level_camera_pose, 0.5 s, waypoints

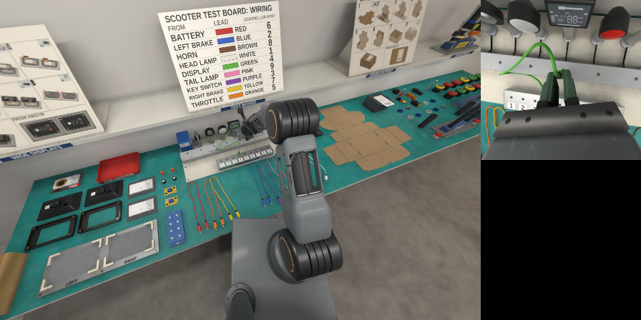R 2 639 616, -32 83 45, 81 0 58, 12. Base. Head 0 55. Camera 1559, 0 82 57, 100 0 0
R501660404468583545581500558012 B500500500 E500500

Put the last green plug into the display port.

R500663405467582546581499558000 E499500
